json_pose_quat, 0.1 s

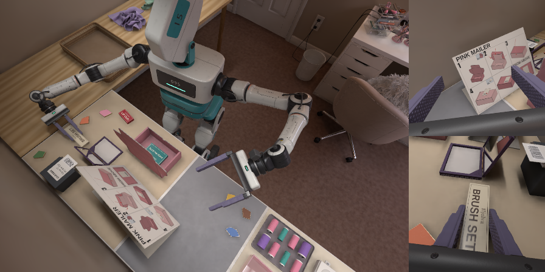R 500 -437 18, 20 78 -60, 97 -25 0, 43. L 538 343 379, 64 -65 -41, -71 -70 0, 128. Base. Camera 749 392 1132, -45 -17 -88, -44 90 6
{"right": {"position": [0.500, -0.437, 0.018], "rotation": [0.274, -0.706, -0.548, -0.355], "gripper": 0.043}, "left": {"position": [0.538, 0.343, 0.379], "rotation": [0.210, 0.774, -0.322, 0.502], "gripper": 0.128}, "base": [0.000, 0.000, 0.000]}

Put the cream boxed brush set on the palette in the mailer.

{"right": {"position": [0.500, -0.436, 0.025], "rotation": [0.274, -0.706, -0.549, -0.354], "gripper": 0.033}, "left": {"rotation": [0.210, 0.774, -0.321, 0.503]}}
